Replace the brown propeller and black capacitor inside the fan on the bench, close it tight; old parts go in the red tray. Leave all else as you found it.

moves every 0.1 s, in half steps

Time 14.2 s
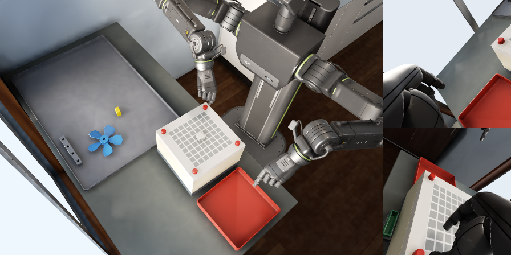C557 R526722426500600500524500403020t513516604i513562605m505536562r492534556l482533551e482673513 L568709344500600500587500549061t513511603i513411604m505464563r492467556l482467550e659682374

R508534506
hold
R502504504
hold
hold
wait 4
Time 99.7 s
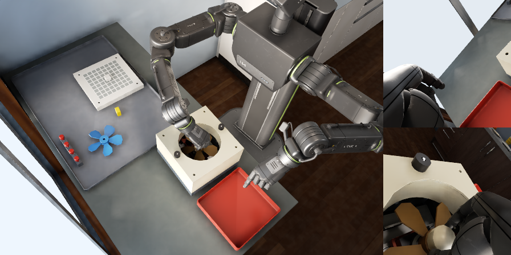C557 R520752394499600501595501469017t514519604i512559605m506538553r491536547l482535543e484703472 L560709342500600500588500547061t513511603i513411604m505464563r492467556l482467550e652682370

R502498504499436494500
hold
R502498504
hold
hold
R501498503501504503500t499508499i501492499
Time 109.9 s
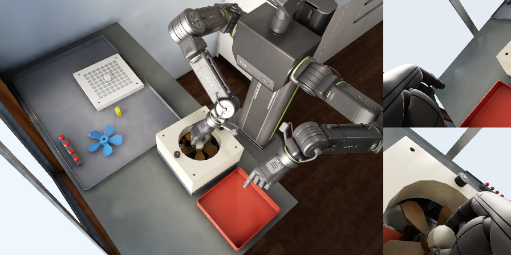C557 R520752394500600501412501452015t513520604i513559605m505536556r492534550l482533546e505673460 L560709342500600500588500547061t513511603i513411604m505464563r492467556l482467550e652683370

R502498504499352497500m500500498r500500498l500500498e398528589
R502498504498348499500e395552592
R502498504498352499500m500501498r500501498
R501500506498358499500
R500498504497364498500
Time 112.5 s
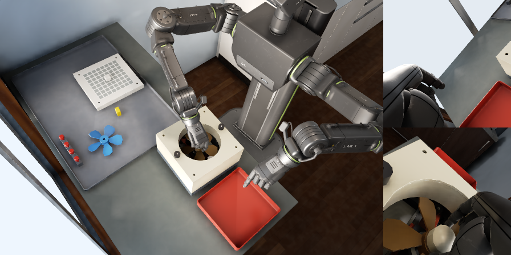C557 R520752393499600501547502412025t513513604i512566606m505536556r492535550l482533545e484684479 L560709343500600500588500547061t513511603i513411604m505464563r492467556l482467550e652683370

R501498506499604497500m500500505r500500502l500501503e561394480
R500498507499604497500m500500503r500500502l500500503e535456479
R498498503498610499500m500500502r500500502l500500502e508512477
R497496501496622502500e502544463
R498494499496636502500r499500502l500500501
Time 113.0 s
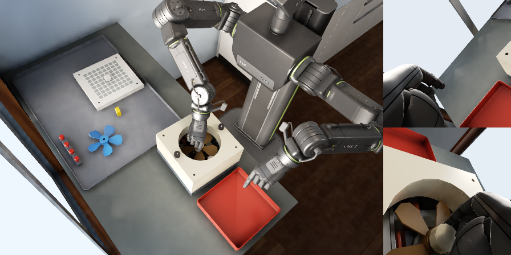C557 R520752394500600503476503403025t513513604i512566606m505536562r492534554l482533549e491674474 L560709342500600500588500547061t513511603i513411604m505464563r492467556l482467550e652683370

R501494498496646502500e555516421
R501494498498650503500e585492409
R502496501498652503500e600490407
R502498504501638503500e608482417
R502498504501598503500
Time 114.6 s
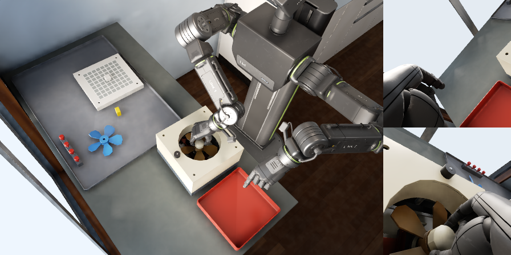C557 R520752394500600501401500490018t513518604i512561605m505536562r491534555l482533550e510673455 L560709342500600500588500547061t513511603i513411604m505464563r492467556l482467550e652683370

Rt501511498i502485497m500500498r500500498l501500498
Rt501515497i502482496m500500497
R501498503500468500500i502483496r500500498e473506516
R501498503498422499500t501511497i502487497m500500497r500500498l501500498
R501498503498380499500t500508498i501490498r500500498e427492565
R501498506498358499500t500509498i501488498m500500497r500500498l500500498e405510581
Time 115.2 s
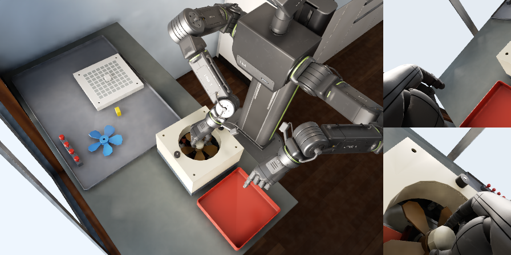C557 R520752394500600501413501451017t513518604i512560605m505536557r491534552l483533547e504673460 L560709342500600500588500547061t513511603i513411604m505464563r492467556l482467550e652683370

R501498506500350500500t500512497i501487497r500500498l500500498e398530589
R502498504500350500500t500513497i502486496m500500497r500500498e393554593
R500500504498352499500t500514497i503484496r500501498l500501498
R500500504499358497500r500501498
R500498504498364496500m500501499r500501498
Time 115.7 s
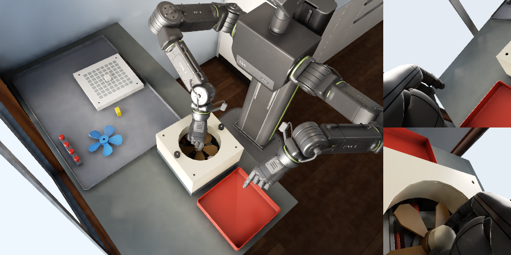C557 R520752394500600503495503400016t513519604i513560605m505536554r492535548l482534544e486680476 L560709342500600500588500547061t513511603i513411604m505464563r492467556l482467550e652683370

R499498502497370498500i502483496m500501499l500501499
R497498501495372497500r500501499
R497498501498366496500
R499498502498356496500
R501500503499350494500
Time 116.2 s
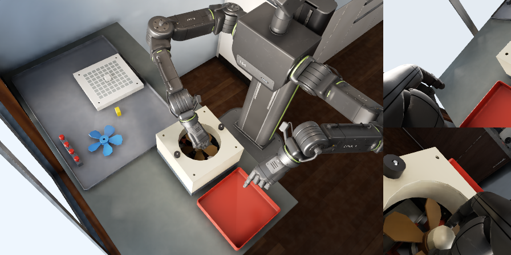C557 R520752394498600502576503435017t515518605i512559605m505537553r492536547l482535543e481697478 L560709342500600500588500547061t513511603i513411604m505464563r492467556l482467550e652683370

R502500504500354493500t498515496i503484496e551556414 Le498500499
R502498504500392493500
R502498504499436494500
hold
hold
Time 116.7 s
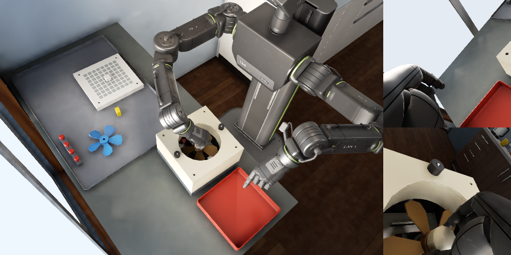C557 R520752394501600500599499487017t514518604i513559606m505537553r492536547l482535543e487704467 L560709342500600500588500547061t513511603i513411604m505464563r492467556l482467550e652683370

Rt498512497i501487496
Rt498508498i501492498
R502498501502502501500t499504499i500496499
R501498503502506501500t500501500i501500500
R501498503501532503500t501500500i500501500e485488524
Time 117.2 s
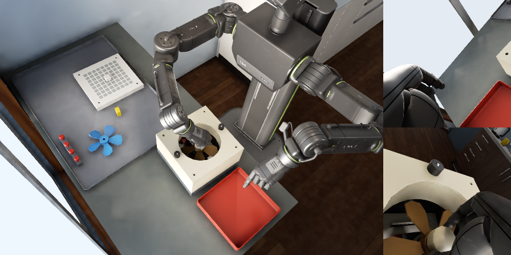C557 R520752394500600501599500486020t513516604i513560605m505537553r492536547l482535543e487704467 L560709342500600500588500547061t513511603i513411604m505464563r492467556l482467550e652683370

R501500503499574502500t500499500i500501500
R501500503499614502500t500499500i500502500e457450574
R500498504498638499500t500498500i500503500
R501496506498638499500t500497500i500505500m500499503r500500501l500500501e490386553
R505496503497628498500m500500505r500498505l501498503e526354522
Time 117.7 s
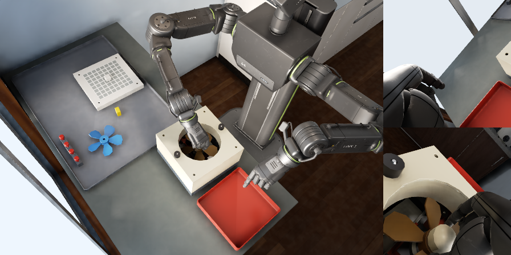C557 R520752394498600502560502420024t513514604i513565606m505537555r492535548l482535544e481693478 L560709343500600500588500547061t513511603i513411604m505464563r492467556l482467550e652683370

R505496503497614498500m500500505l501498504
R502496504497606498500m500500505r500499503l500499502e570368481
R500496507499604497500m500500504r500500502l500500501e546430480
R500498504498604499500m500500503r500500502l500499502e520484480
R499498502497614501500e501534469
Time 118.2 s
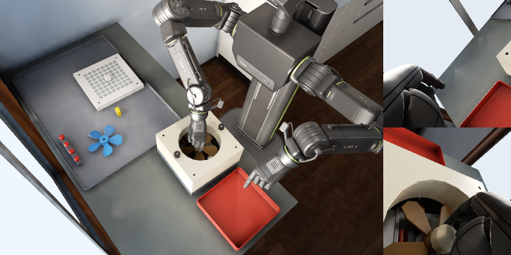C557 R520752394500600503492503400026t513513604i513566605m505537562r492534553l482532548e491671476 L560709342500600500588500547061t513511603i513411604m505464563r492467556l482467550e652683370

R497496498496630502500r500500502l500500501e510544452
R499496497496642502500l500500501e538528430
R501496498496650502500e574500415
R502496501498650503500r500500501l501500501e592492409
R502496504499650502500e610482411
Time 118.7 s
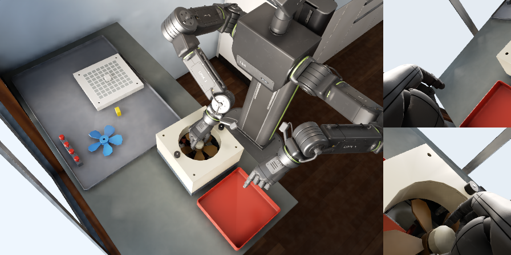C557 R520752393501600501419501441026t513513604i513566605m505537562r492534555l482532549e499675464 L560709342500600500588500547061t513511603i513411604m505464563r492467556l482467550e652683370

R501496506501618503500l500501501e597482431
R502496504501574503500
hold
R502498504500512500500
hold
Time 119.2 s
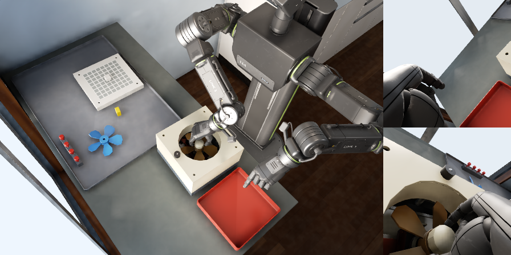C557 R520751394500600500401500490026t513513604i513566605m505537562r492534556l482533550e511672455 L560709342500600500588500547061t513511603i513411604m505464563r492467556l482467550e652683370

hold
hold
Rt500504500i500496500
Rt500510500i500490500
Rt500504500i500496500
Rt500507499i501493499m500500499r500500498l500500498
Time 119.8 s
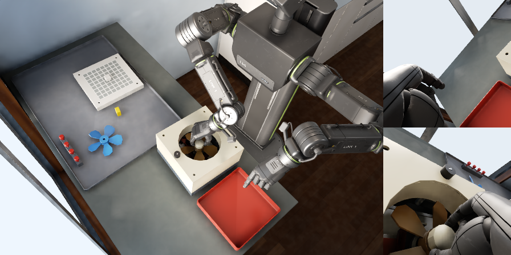C557 R520752394500600500401500490017t513519604i513561606m505537562r492534555l482533550e511672455 L560709342500600500588500547061t513511603i513411604m505464563r492467556l482467550e652683370

R501498503t500511498i501488497m500500497l501500498
Rt500512497i501487496r500500497l501500498
R501498503500486500500t501514497i502484496m500500497l501500498
R501498503500446500500m500500497r500500498e457508527
R501498503500400500500r500500498l500500498e435496553
R500498504498368499500m500500497r500500498l500500498
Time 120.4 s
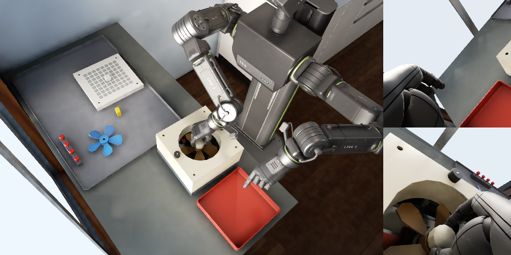C557 R520752394500600501405501468015t513521604i513560605m505537557r492534552l483533547e506673458 L560709342500600500588500547061t513511603i513411604m505464563r492467556l482467550e652683370

R500498504498354499500t501514496i501485496r500500498e401518586
R501498503498350499500m500500498r500500498l500500498
R501498503498350499500
R500498504498356499500m500501498r500501498l500501498e436526570
R501498506498364499500
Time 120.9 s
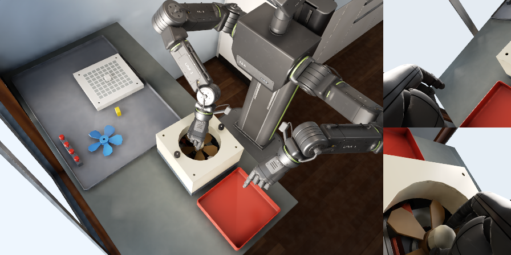C557 R520752394500600502476502403015t514521604i512560605m505537554r492534549l482533544e489676475 L560709342500600500588500547061t513511603i513411604m505464563r492467556l482467550e652683370

R501498503498372499500
R500498500497376498500
R498498499498376496500r499501499l500501500e461614508
R497498501498366496500
R501498503498356496500e504614457
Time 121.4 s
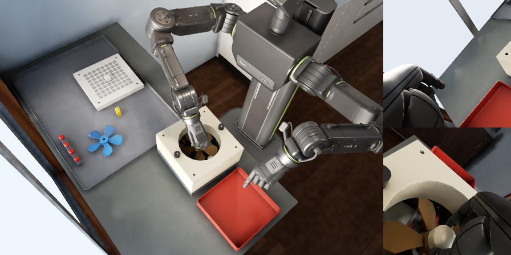C557 R520752394498600502558503419015t514521604i512559605m505538553r491535547l482535543e481691479 L560709343500600500588500547061t513511603i513411604m505464563r492467556l482467550e652683370

R501498503498348496500t499514496r500501499
R503498502497362493500e549554417
R503498502499404494500
Rt498514496
R502498504
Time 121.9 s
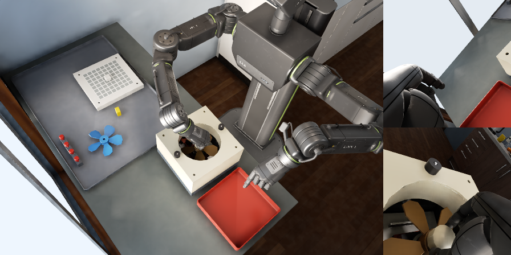C557 R520752394501600501599499485016t514520604i512559605m505538553r492536547l482535543e487703467 L560709342500600500588500547061t513511603i513411604m505464563r492467556l482467550e652683370

hold
hold
R501498503499502502500t498513497i502488497
R501498503499514502500t499505499i501495499
R501498503499552502500t500499500i500501500
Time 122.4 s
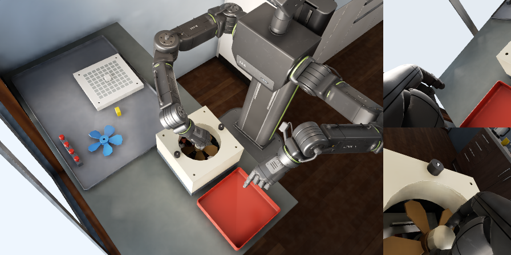C557 R520752394500600500599500486016t513519604i512559605m505538553r492536547l482535543e487703467 L560709342500600500588500547061t513511603i513411604m505464563r492467556l482467550e652683370

R501500503502596501500e462464563
R501498503500628500500t501499500i500502500
R500498504498640499500t501498500i500502500
R502496504497634498500t501496500i500504500r500500501e507374540
R504496505497622498500t500496500i500504500m500499504l500500502
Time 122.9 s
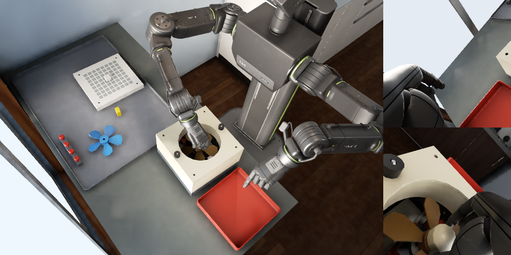C557 R519752394498600502568502426021t513516604i512562605m505538553r492536547l482535543e482689478 L560709342500600500588500547061t513511603i513411604m505464563r492467556l482467550e652683370

R504496505497610498500i500503500m500498506r500498505l500499503e568352487
R501498506499604497500m500499506r500499503e561398480
R501498506498604499500m500500505r500499505l501498504e537454479
R499498502498608499500m500500504e508512477
R498496499497622501500r500500504l500499503e506536461
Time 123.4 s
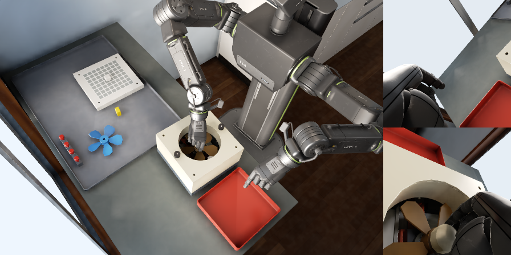C557 R520752394500600503492503400025t513513604i512566605m505536561r492534553l482533548e491671476 L560709342500600500588500547061t513511603i513411604m505464563r492467556l482467550e652683370

R497496498496636502500m500500501r500500502
R500496500496646502500l500500501e561506420
R502496501498650503500r500500501e586492410
R503496502498652503500
R502496504501638503500e601492420
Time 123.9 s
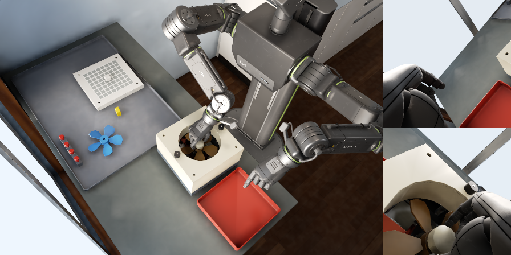C557 R520752394501600500414501450025t513513604i512566605m505536562r492534555l482533550e501674462 L560709342500600500588500547061t513511603i513411604m505464563r492467556l482467550e652683370

R502498504501598503500
hold
hold
Rt499500500
hold
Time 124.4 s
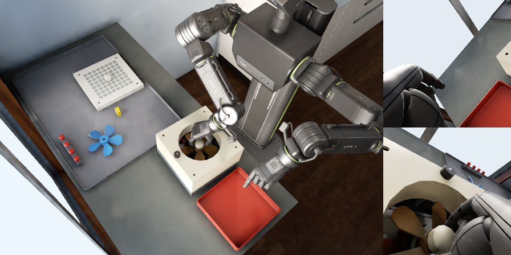C557 R520751394500600500401500490025t513513604i512566605m505536562r492534556l482533550e510673455 L560709342500600500588500547061t513511603i513411604m505464563r492467556l482467550e652683370

Rt499501500i500499500
R501498503t500507500i500493500
Rt500502500i500496500
Rt501506499i501494499m500500499r500500499
Rt501510498i502490498m500500498r500500497l501500498
Rt501514497i502486497m500500497
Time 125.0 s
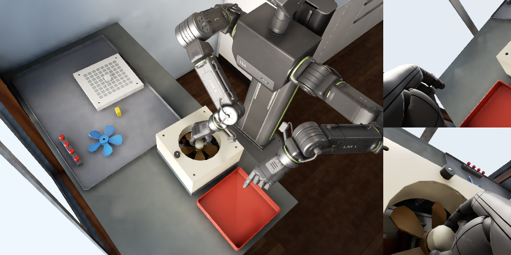C557 R520751394500600501401500490018t513518604i513561605m505536561r492534554l482533549e511673455 L560709342500600500588500547061t513511603i513411604m505464563r492467556l482467550e652683370

R501498503500498500500m500500497
R501498503500466500500t501514497i502486497m500500497r500500498l501500498e473504516
R501498503500422500500m500500497r500500498
R501498503499382497500t500510498i501489498r500500498l500500498
R500498504499360497500t500505499i500494499m500500497r500500498l500500498e405510581
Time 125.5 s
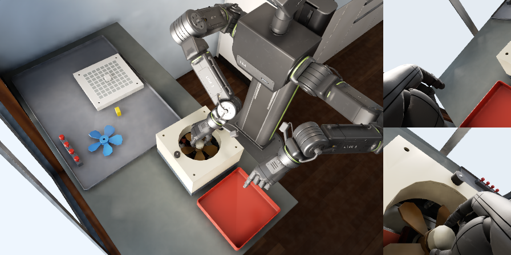C557 R520751394500600501409500459017t513519604i513560605m505536556r492534551l483533546e504672460 L560709342500600500588500547061t513511603i513411604m505464563r492467556l482467550e652683370

R500498504499352497500t500506499i500493499r500500498
R502498504498348499500t500508499i501492499m500501498r500500498l500501499
R502500504498352499500t500510498i501490498r500501498l500501499e427526579
R501500506498360499500t500512498i502488498m500501499l500501499
R500500504497368498500t500513497i502486497l500501499
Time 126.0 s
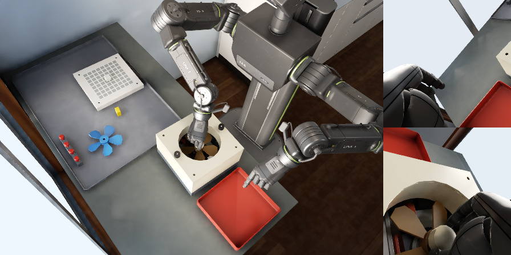C557 R520752394500600503485503401017t514520604i513561605m505537554r492534548l482534544e488676476 L560709342500600500588500547061t513511603i513411604m505464563r492467556l482467550e652683370

R499498502497374498500i502485496r499501499e456562531
R498498499497376498500m500500499l500501499
R498498499498372496500
R499498502499362494500r500501499e490628467
R501498503499352494500
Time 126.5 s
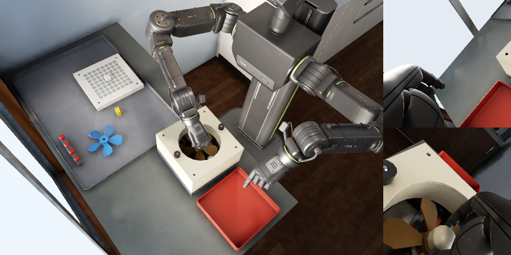C557 R520751394498600502566503425017t515519604i513560605m505538552r491536547l482535543e481694478 L560709343500600500588500547061t513511603i513411604m505464563r492467556l482467550e652683370

R502498504497350493500e544574414
R502498504497382493500
R502498504499428494500t498514497i502487497
hold
hold
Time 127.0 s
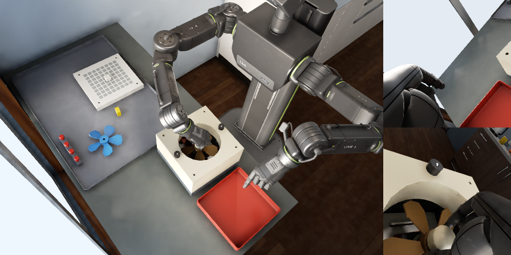C557 R520751394501600500599499486017t514519604i513559605m505538552r491536547l482535543e487703467 L560709342500600500588500547061t513511603i513411604m505464563r492467556l482467550e652683370

hold
hold
R502498501500504500500t499508498i501492498
R501498503500514500500t500502500i500499500
R501500503499552502500t500499500i500501500e476484534
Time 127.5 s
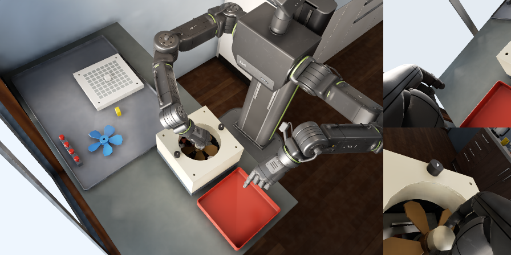C557 R520751394500600501599500486018t513518604i513559605m505538552r491536547l482535543e487703467 L560709342500600500588500547061t513511603i513411604m505464563r492467556l482467550e652683370

R501500503499594502500t500499500i500502500
R501500503499626502500t500499500i500502500e461432575
R501498503498640499500t500498500i500502500
R501496506497632498500t500497500i500503500m500499503r500499502l500499502
R504494505497618498500m500500505r500499503l500499503e546346506
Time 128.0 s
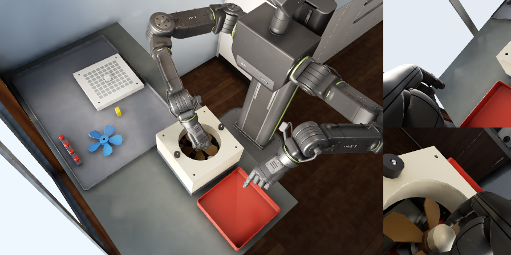C557 R520752394498600502561502421022t513515604i513563605m505537553r491536547l482535543e482689478 L560709343500600500588500547061t513511603i513411604m505464563r492467556l482467550e652683370

R504496505497606498500i499502500m500500506r500497504l500498505e578340482
R501496506499600497500t499499500m500500505r500499505e579372473
R498498506499600497500m500500504l500500502e548440477
R498498503498602499500m500500503r500501503l501500501e510504480
R497498501497616501500r500500502l501500501e490552472
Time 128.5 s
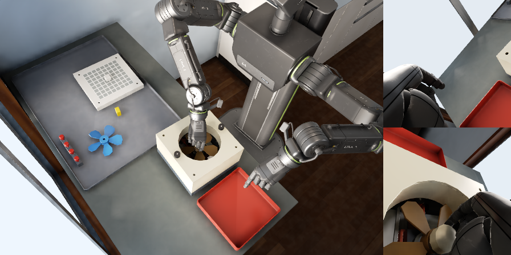C557 R520752394500600502502502400025t513513604i512565605m505537561r492534553l481533548e493669475 L561709342500600500588500547061t513511603i513411604m505464563r492467556l482467550e652683370

R498496499496632502500l501500502e503558452
R501494498496644502500m500500501r500500501e538532430
R501494498498648503500l500500501e574502415
R502496501498650503500
R502496504501642503500e605486415
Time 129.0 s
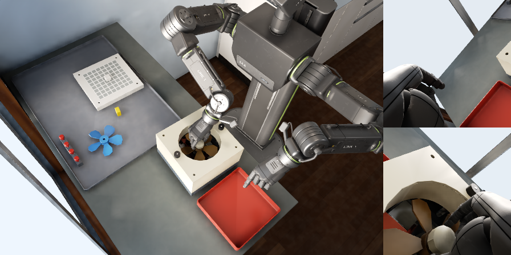C557 R520752393501600501417501445025t512513604i512565605m505537562r492534555l482533550e500674463 L560709342500600500588500547061t513511603i513411604m505464563r492467556l482467550e652683370

R501498506499606502500
R502496504e559486464
hold
hold
hold
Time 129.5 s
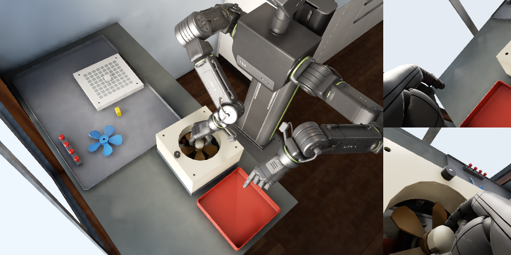C557 R520751394500600500401500488025t512513604i512565605m505537562r492534555l482533550e510672456 L560709342500600500588500547061t513511603i513411604m505464563r492467556l482467550e652683370

hold
Rt500505500i500495500
hold
Rt500505500i500495500
Rt500504500i500495500
Rt500504500i501500500
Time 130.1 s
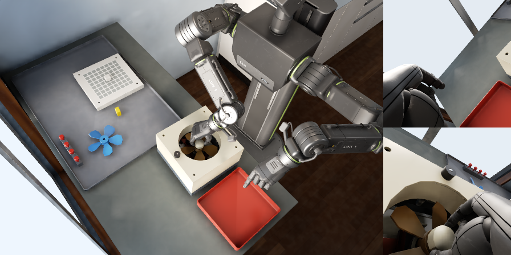C557 R520751394500600500401500488017t513519605i512560606m505537562r492534555l482533550e510672456 L560709342500600500588500547061t513511603i513411604m505464563r492467556l482467550e652683370

Rt500500499i500499500
Rt501505499i501493499m500500499
Rt501511498i501487497m500500497r500500498l500500498
Rt501515497i502484496l501500498
Rm500500497r500500497
R501498503500476500500i502484496m500500497l501500498e476510511
R501498503500432500500r500500498
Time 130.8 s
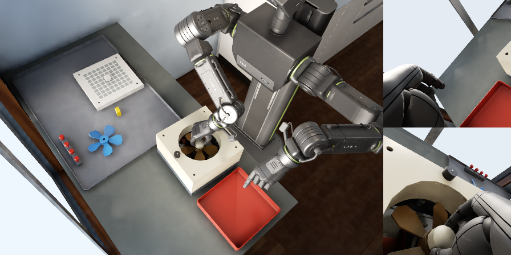C557 R520751394500600500401500486015t513521604i513559605m506537558r492534552l483533548e510672456 L560709342500600500588500547061t513511603i513411604m505464563r492467556l482467550e652683370

R500498504500390500500m500500497r500500498l500500498
R500498504500364500500e407510578
R500498504498354499500m500500498r500500498l500500498
R501500503498350499500t500515496m500500498r500500498
R501500503498352499500
